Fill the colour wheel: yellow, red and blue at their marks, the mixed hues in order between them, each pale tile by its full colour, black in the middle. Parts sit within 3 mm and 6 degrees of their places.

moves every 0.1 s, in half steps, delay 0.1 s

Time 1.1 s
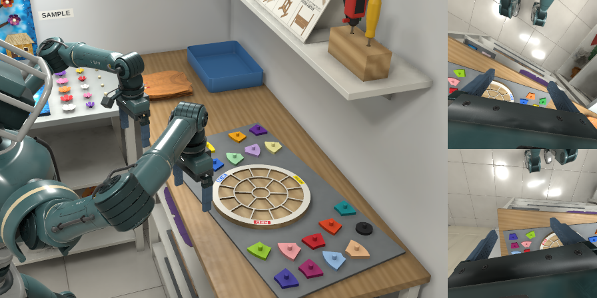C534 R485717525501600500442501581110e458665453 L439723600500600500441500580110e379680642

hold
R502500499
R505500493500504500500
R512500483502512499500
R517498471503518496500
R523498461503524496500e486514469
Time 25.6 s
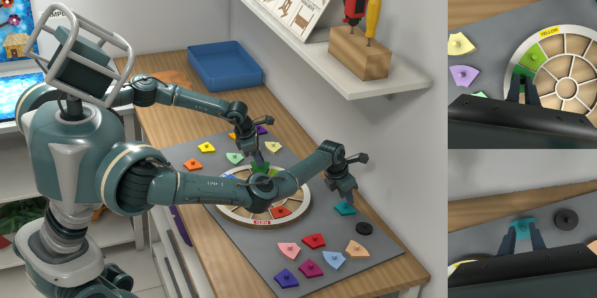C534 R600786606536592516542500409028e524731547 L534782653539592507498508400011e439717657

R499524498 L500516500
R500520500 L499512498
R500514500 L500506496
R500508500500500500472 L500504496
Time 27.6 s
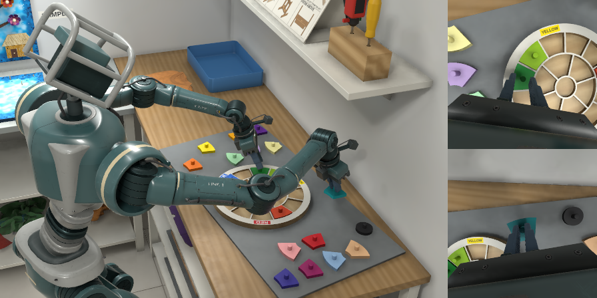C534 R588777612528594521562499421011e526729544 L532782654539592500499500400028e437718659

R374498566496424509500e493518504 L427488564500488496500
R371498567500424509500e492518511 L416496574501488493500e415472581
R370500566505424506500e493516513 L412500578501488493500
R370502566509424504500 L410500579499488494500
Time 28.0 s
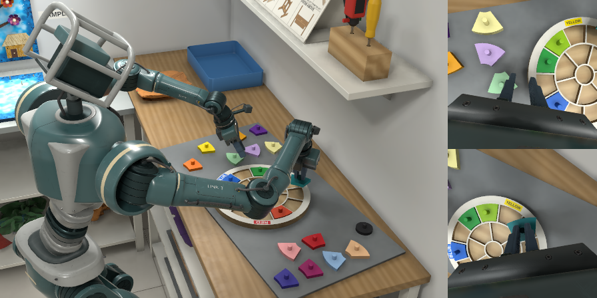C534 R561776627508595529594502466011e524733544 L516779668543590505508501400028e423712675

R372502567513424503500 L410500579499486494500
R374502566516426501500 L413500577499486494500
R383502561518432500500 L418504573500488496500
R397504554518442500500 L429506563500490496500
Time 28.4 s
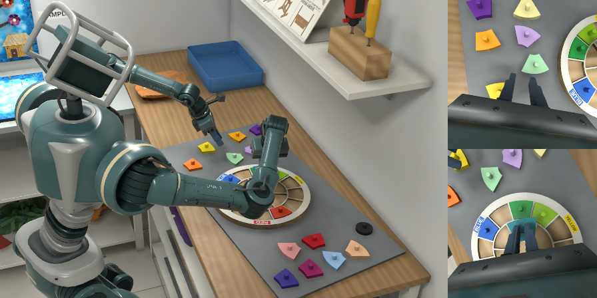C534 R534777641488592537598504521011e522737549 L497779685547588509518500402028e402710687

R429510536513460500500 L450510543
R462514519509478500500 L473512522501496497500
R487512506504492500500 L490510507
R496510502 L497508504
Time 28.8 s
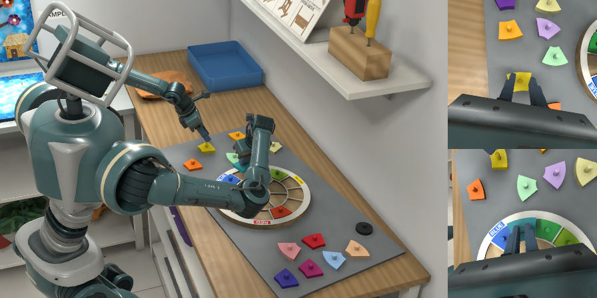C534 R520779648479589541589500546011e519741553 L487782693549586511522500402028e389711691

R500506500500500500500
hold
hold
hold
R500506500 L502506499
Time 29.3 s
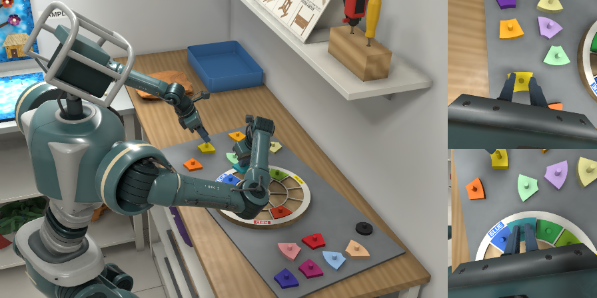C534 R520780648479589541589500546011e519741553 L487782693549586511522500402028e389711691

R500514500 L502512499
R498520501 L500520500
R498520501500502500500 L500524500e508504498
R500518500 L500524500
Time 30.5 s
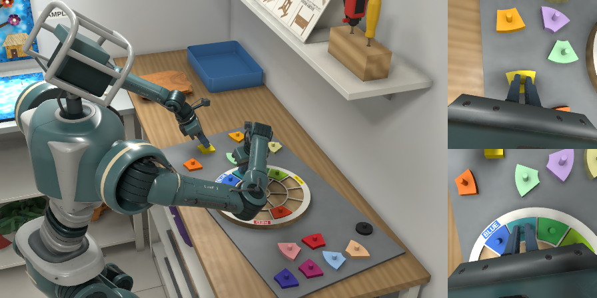C534 R520787648481591537589500546011e518742555 L487789693549587511522500403011e391714691

R501500502
hold
hold
R500500500500500500517 L500480500
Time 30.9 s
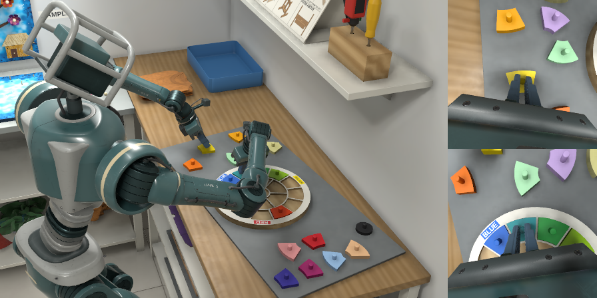C534 R520788648482592535589500546011e518742556 L487789693549587511522500402011e391714691

L500458500
R500494500 L500442500
R500488500 L500440500
R500474500 L500450500
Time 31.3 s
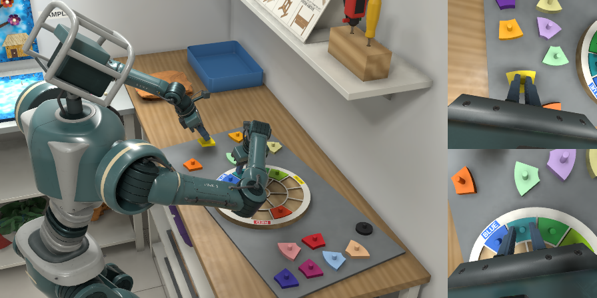C534 R520787648482592535589500546028e518742556 L487780693549587511522500403011e389711691

R499464498 L500466500
R500462500 L500484500
R500468500
R500482500 L500500500
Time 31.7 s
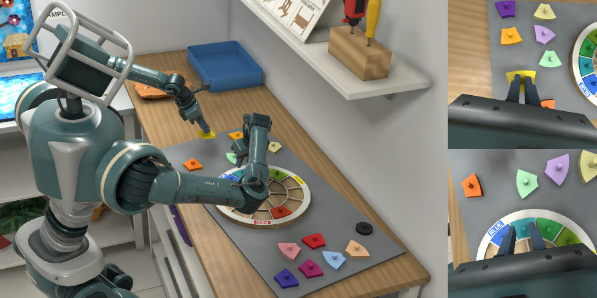C534 R520779648482592535589500546028e519738556 L487774693549587511522500402011e388707691

hold
hold
R500500500
B499499499
B499495491
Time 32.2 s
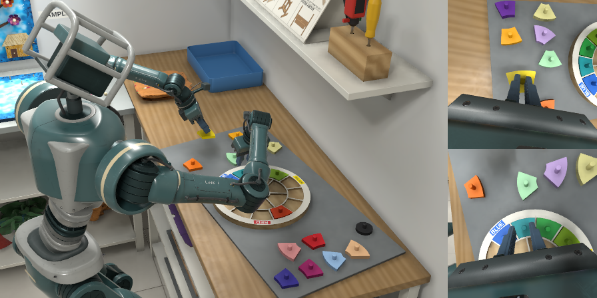C534 R520778648482592535589500545028e519738556 L487774693549587511522499402011e388707691

B497487478
B496479466
L503498496503500501500 B495474458
B495475458
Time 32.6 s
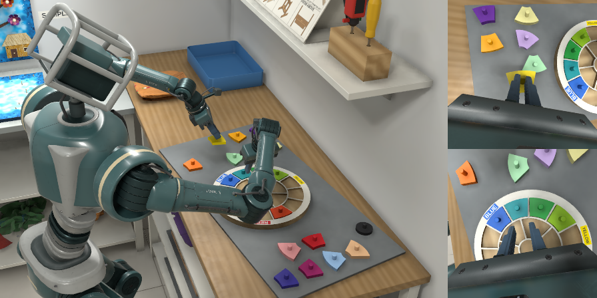C534 R532778630486592536593500537028e522738538 L503774678549587507513500401011e404707685

B495480466
B497488480
hold
hold
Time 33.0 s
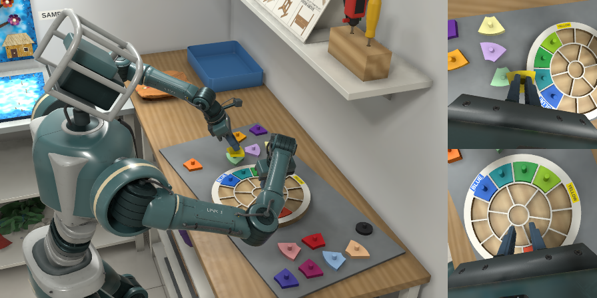C534 R539778615488592538595500531028e523738524 L513774665550587504506501400011e415707679

hold
hold
hold
hold
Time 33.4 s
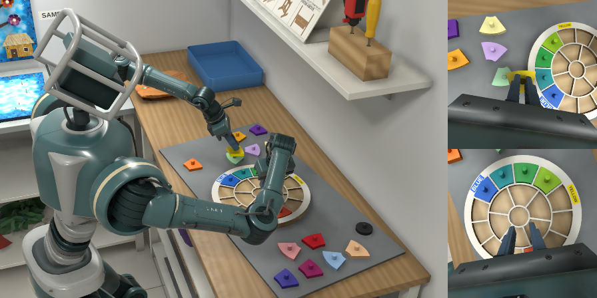C534 R538778616488592537595500531028e523738525 L513774666550587504507500400011e415707680

hold
R508500494500502500500 L505500497
R518500482498508501500 L513500491500498500500
R543502461496516500500 L532502479502496499500
R566504440494524501500 L549502469501494497500
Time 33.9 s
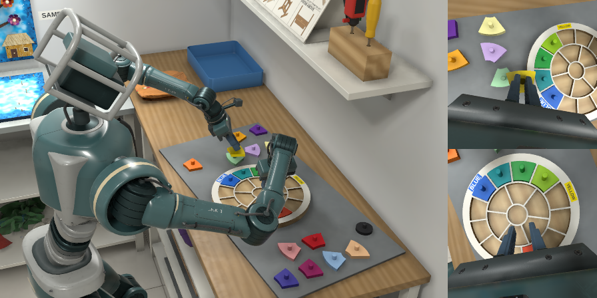C534 R540778614489592537596500528028e523738524 L514774665550587504507500400011e416707679

R585506424492532502500 L562502462501492497500
R590506417492534502500 L567502460503492496500
R593504413492536502500 L568502457503492496500
R593504413494536501500 L568504457501492497500
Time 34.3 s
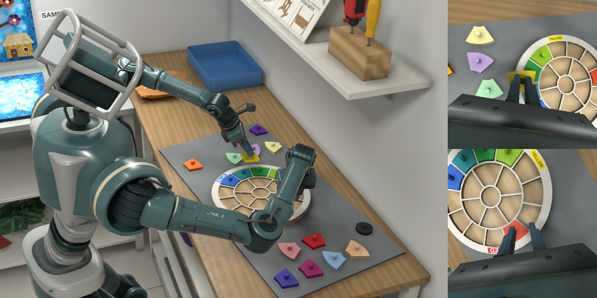C534 R559779596496594533600502504028e525735512 L529774656551586508513502401011e433709671

R594504415493536499500 L569504459500492496500
R594506415493536499500 L569502459502492495500
R594506415495536498500 L568502457502492495500e563506439
R592506416497536499500 L568502457503492496500
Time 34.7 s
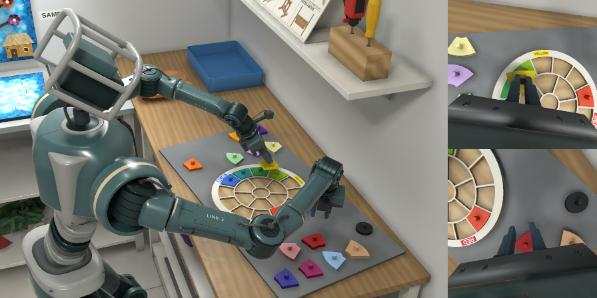C534 R577780580504596529598502480028e526733508 L542775648553584511518502402011e443711662

R586506421497534499500 L563504461501494497500
R575508431496530497500 L554510466501494497500
R551512454498520496500 L537512477
R529512477499510498500 L521514487501498497500
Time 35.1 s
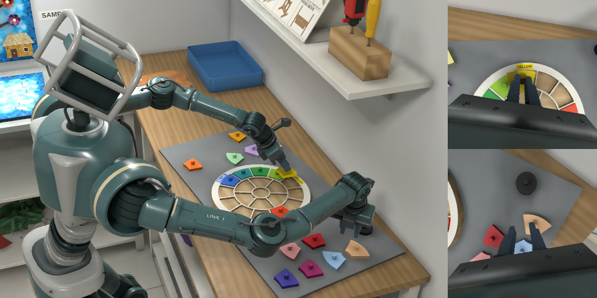C534 R597782561512596525589501454028e527730507 L556777639553583515524502403011e456715645

R512510492 L507512496
R502506499 L502510499
R498504501
R500502500 L500502500
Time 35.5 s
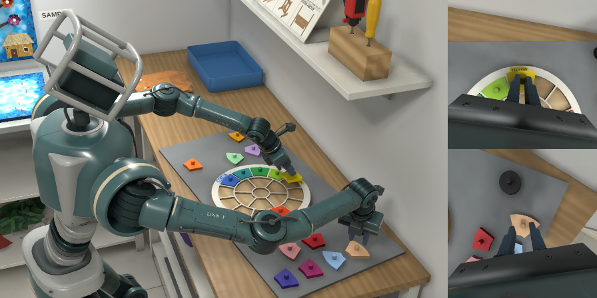C534 R599784559513596524588500452028e527730508 L558779638554583516525502403011e457717644

hold
hold
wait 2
R501506502500502500500 L500506500
R501512502 L501514502
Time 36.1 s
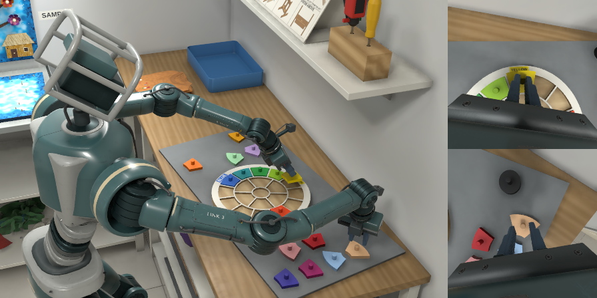C534 R599784559513596524588500452028e527730508 L558779638554583516525502403011e457717643

R500520500 L500520500
R500524500 L500520500
R500522500 L500516500
R500518500 L498512501
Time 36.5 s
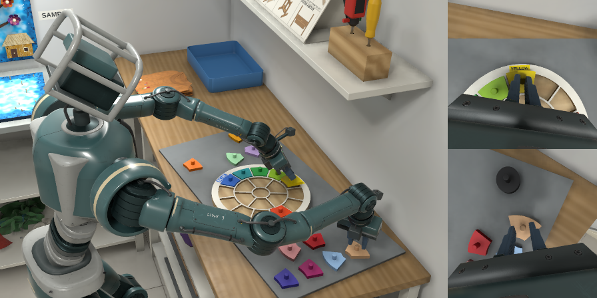C534 R599789559513596524587500451028e526732509 L558784638554583516524502403011e457720642

R501512502 L496506500
R501508502502500499472 L495504498
L497504499497500504500
R501502497500500500500 L502506499497500508500
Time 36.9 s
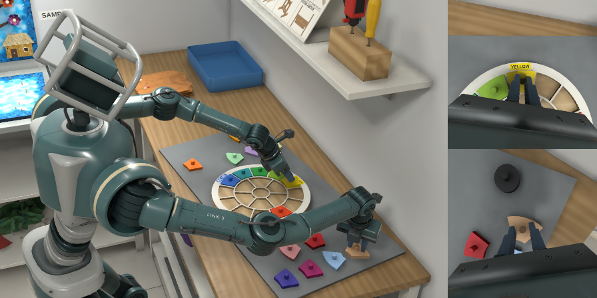C534 R599791559514596524587500451019e526733510 L558785638553583515525502403011e457720643

L503508501496500509500
R500500500 L503508501495500507500
L501504502496500506500
L500502500499500503500
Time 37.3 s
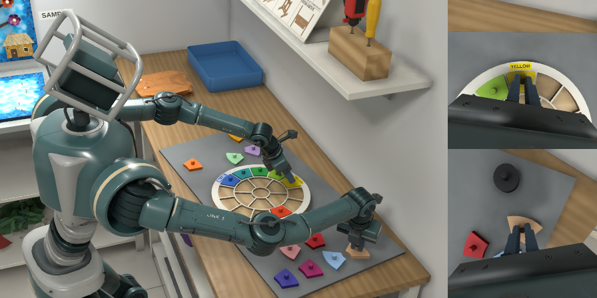C534 R599791559514596524587500451012e526732510 L558786639548587512524500403011e459722638

hold
hold
R500478500 L500500500500500500517
R500454500
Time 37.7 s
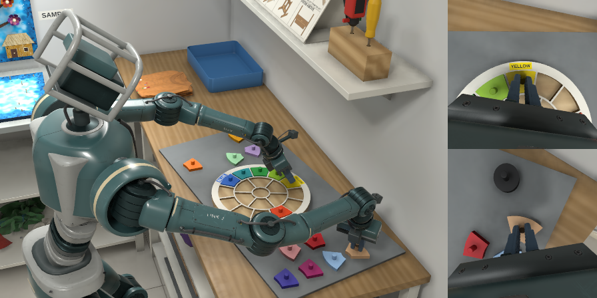C534 R599790559513596524587500451012e526732510 L558786638548587513524501403011e459722638

R496444502500502500500 L500496500
R490448507498506501500 L500490500
R471464528498516501500 L496478502498498501500
R454480550496528502500 L490470507496492502500
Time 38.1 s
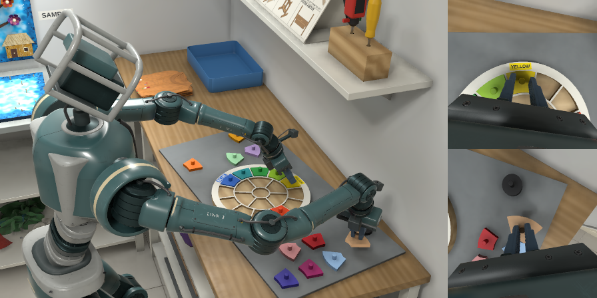C534 R596779562515596523584500446012e527729506 L558784638548587513525500403028e458720639

R434492569494540501500 L471472526489478505500
R421496583496548500500 L449478546483464511500
R416500587497552499500 L429490563477450516500
R418500586497552499500 L417496571475440517500
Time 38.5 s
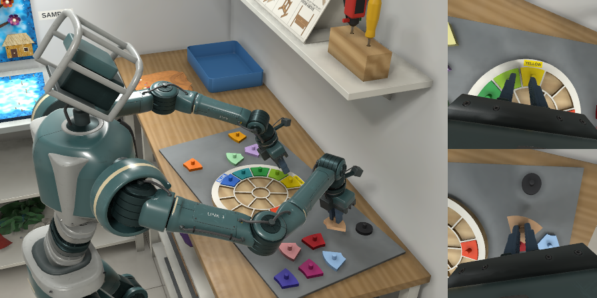C534 R581777579521597514562498422012e527731510 L547779647538591513549492413028e453715649

R418500586498552496500e491518567 L411502576478434518500
R417498589500552496500 L409502577480432519500
R416500587502552495500 L409504577485432519500
R418500586501552493500 L411506576488432520500
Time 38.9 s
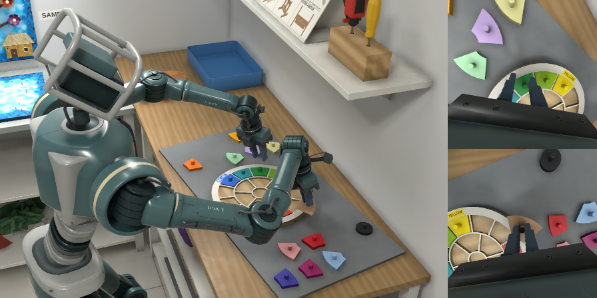C534 R565777596527596505533496406012e525734521 L530779662522597514582490444028e446713659

R424502581501548493500 L417508571491436518500
R434506569503542492500 L428508561494444514500
R455510548504528494500 L449510541498462510500
R477512525501514497500 L473512522501480506500
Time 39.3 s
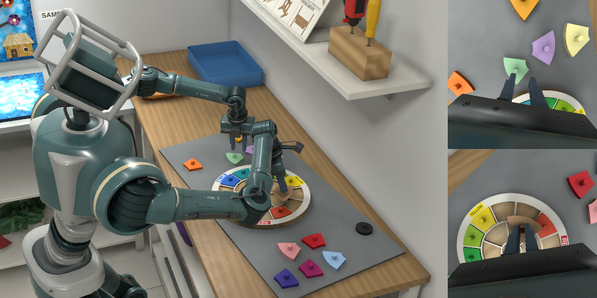C534 R549778613534594496498496400012e518735542 L512781676504599514599498487028e437712667

R493514508500506500500 L490512507500492504500
R497510504 L498508501
R500506500 L502504499500500500500
hold
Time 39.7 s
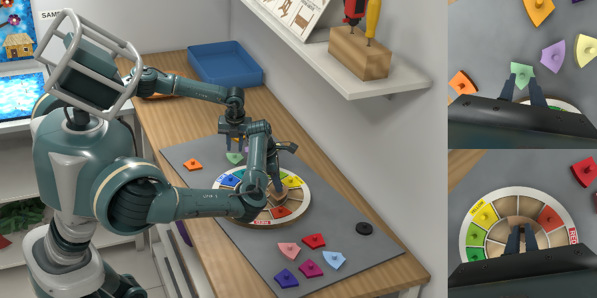C534 R548781614534594495496496400012e517736544 L511783677501599514600500491028e437713667

L500500500
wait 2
R498508501 L500506500
R498516501 L500512500
R496522502 L499520498
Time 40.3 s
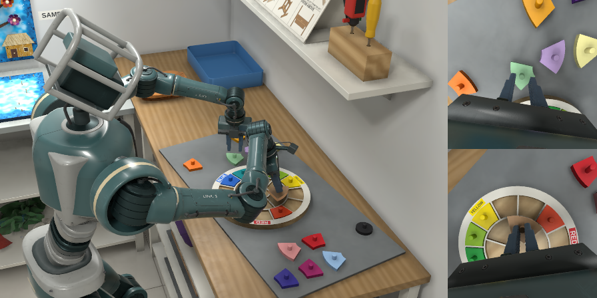C534 R548782614534594495496496400012e517737544 L511784677501599514600500491028e437714667

R496522502 L499522498
R498518501 L500522500
R498512501 L500520500
R496506502 L500514500
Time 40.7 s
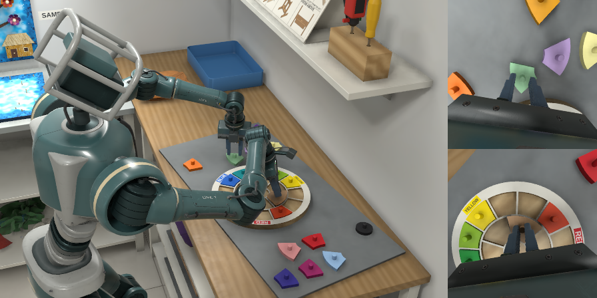C534 R547786614534594495496496400012e516738544 L511788677501599514600500491028e438716667

R495502503 L502508499500500500472
R496504502502500504500
R500508500506500508500 L500500500
R500510500507500510500
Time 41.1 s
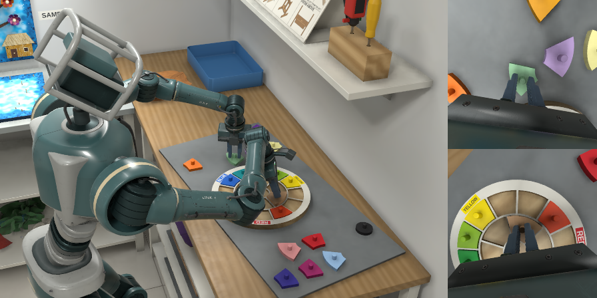C534 R547787615532595496496497400012e516739543 L511790677501599514600500491012e438717666

R500508500504500509500
R500504500503498505500
hold
hold
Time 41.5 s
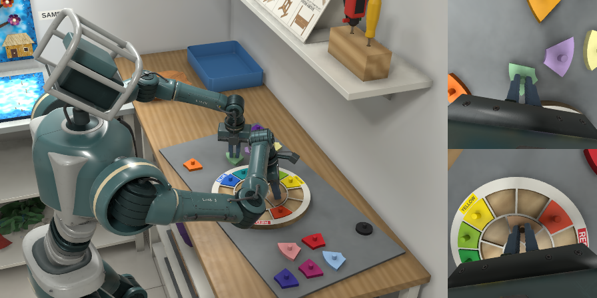C534 R547788614528596499496500400011e517740542 L511790677501599514600500491011e438717666

R500500500500500500500
hold
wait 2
R500500500500500500517 L500478500
L500454500
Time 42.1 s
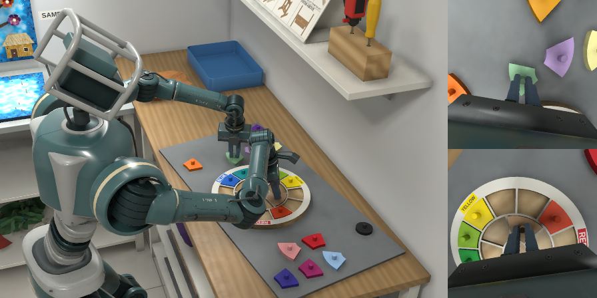C534 R547788614528596499496500400016e517740542 L511789677501599514600500491011e438716666

R501496502 L501444497500504500500
R501492502 L504450494498510501500
R504480498 L511464481499530503500
R514470493502496499500 L520480465498552505500
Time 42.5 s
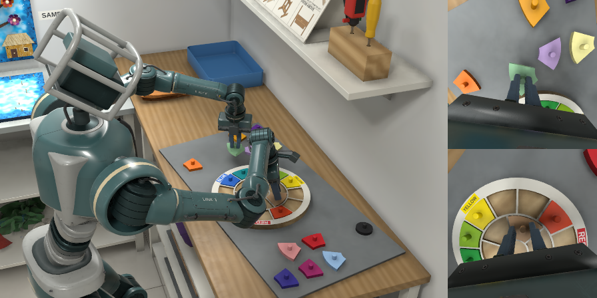C534 R547786615528596499496500400028e517739542 L512778676502599513598500481011e437711667

R541470479503488496500 L528490448498574505500
R571476464505478493500 L531496442498586505500
R599486452508470489500 L534500438497592504500
R615494444508466485500 L534500438499594503500
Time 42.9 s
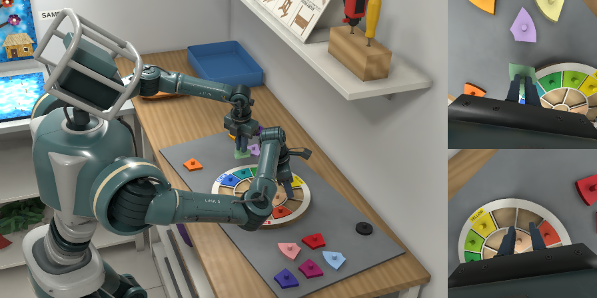C534 R561781608532594507511504401028e522736533 L519777663505599509569503428011e442711663

R622498441507466483500 L535500440501594502500
R622498441506464481500 L534500438501594502500
R622500441506464481500 L534500438502592499500
R622500441505466479500 L533500441502592499500
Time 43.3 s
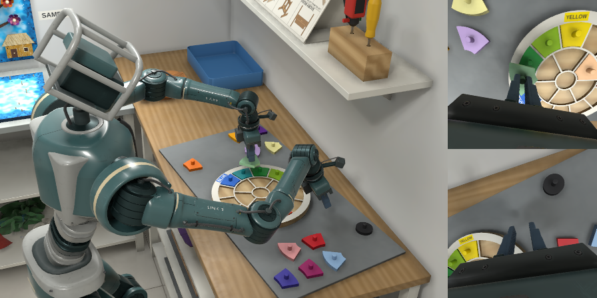C534 R588780594540589521538505408028e525734520 L526777650509599505506504400011e448712657

R614502447505470479500 L530502444504586498500
R602506453504472480500 L527506451504576498500
R569508468502480486500 L519512466504552498500
R537510484502490490500 L511514481501530497500
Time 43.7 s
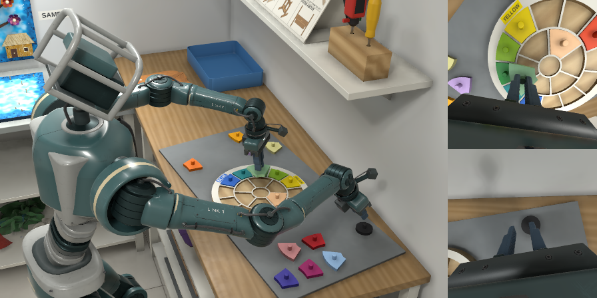C534 R609781583546583532555501417028e526732518 L532778640512599501454506412011e452714651

R512510496 L504512494
R503508501 L500510500500504500500
R499504503
hold
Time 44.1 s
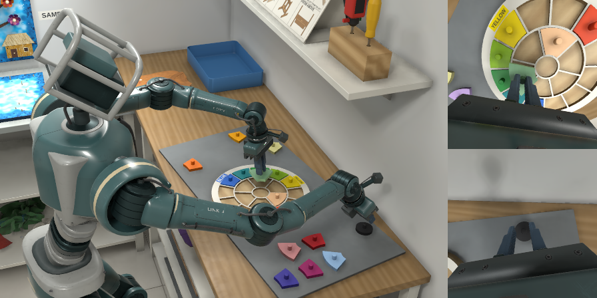C534 R610783583548582533557500418028e526733519 L533780639512599501448507415011e452715651

hold
hold
R500506500 L500508500
R500514500 L498514501
R500520500 L498520501
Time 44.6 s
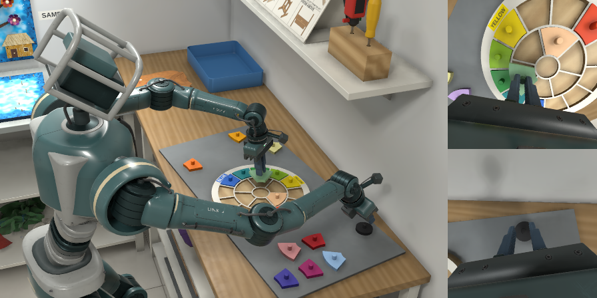C534 R610784583548582533557500418028e525734519 L532782639512599501449507415011e452716650

R498524501 L501520502
R498524501 L500516500
R500520500 L499512498
R502512499 L500506496
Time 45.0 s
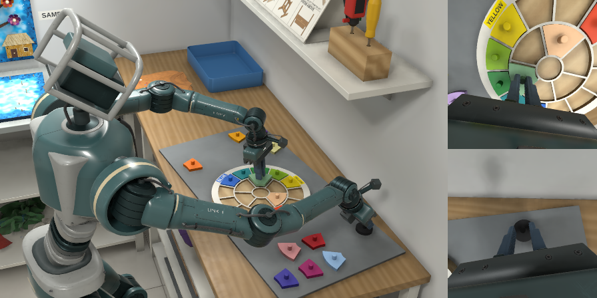C534 R610789583547582533557500418028e525735520 L532785639512599501449507415011e453718650

R500506500500500500472 L499504494
L501504497496502500500
L501508502491502500500
L501508502489500501500
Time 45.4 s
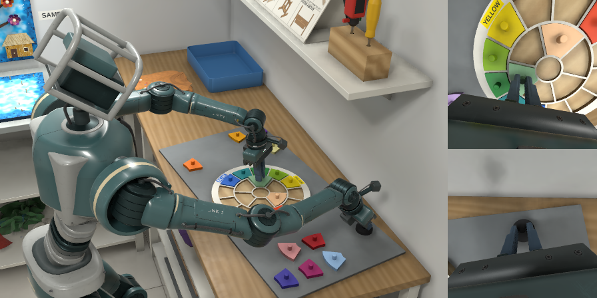C534 R610790583548582533557500418013e524736521 L532786639512599497448504415011e453719650

L499506503491500500500
hold
L500502500497500499500
hold
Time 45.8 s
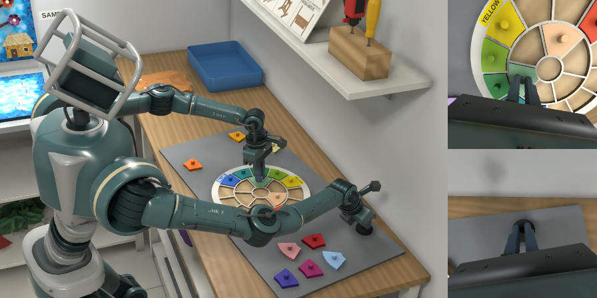C534 R610790583548582533557500418011e524736521 L532787639512599493448501415011e452720650

hold
R500478500 L500502500500500500517
R500456500 L500500500
R496444502 L500496500
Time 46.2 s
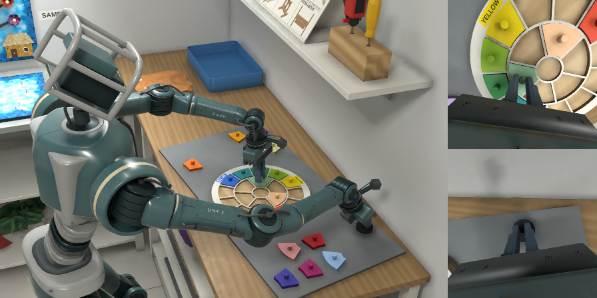C534 R610785583548582533556500417011e525734519 L532787639512599493448500415025e452720650

R486448507 L500488500500498500500
R461464520 L500478504500496500500
R430480535 L499470512502492499500
R404494549499500498500 L497472535504474498500
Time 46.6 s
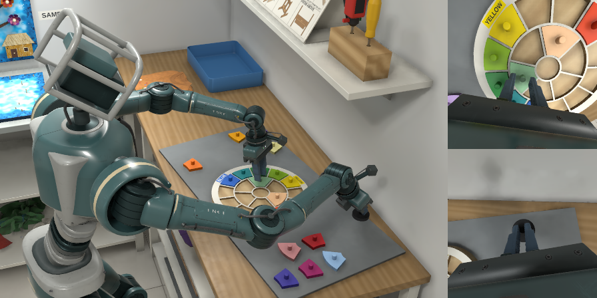C534 R602777587548582533557500417011e526733514 L532783640513599494451501413028e452718651

R387498559501500497500 L496478558505456497500
R379500563 L496488581506440495500
R379500563501498497500 L496494594506428490500
R379500563 L493498602507424487500
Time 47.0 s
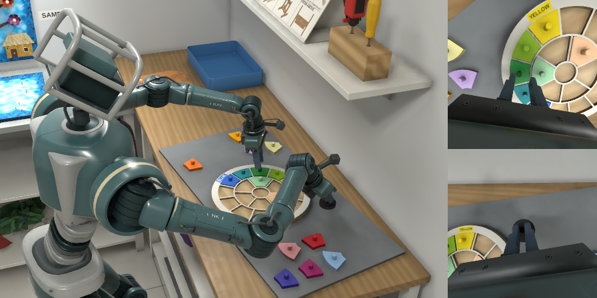C534 R577777601550580533557499418011e525737512 L531780656517598504491506401028e448715657

R379500563502500499500 L493498602506424486500
R379500563501500497500 L494498599504424482500
R381500562 L494500599503426479500
R388502558 L492502596502430477500
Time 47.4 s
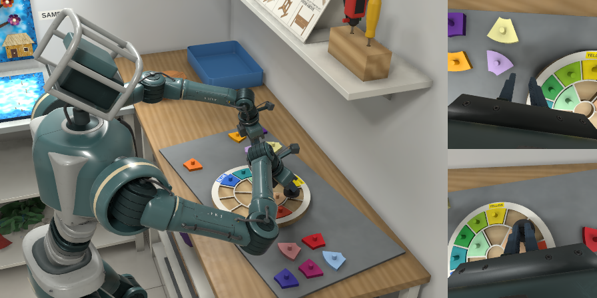C534 R554776613551579534557498418011e523740519 L530780675522596518541507409028e444715660

R404506550502500499500 L493506580503440479500
R435512535 L496510554502458486500
R464514518 L499512530500478491500
R487512506500500500500 L501510511500492496500
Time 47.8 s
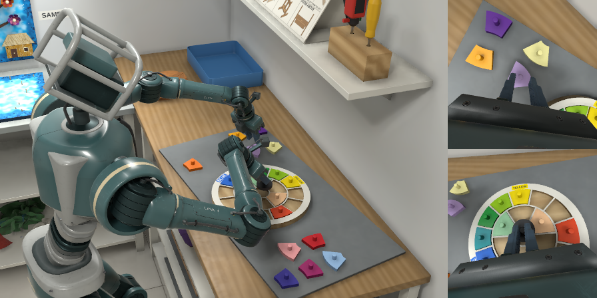C534 R536778623552578535557499418011e519744530 L528781690526592528573501431028e442716663

R496510502 L502506504
L500504500
hold
hold
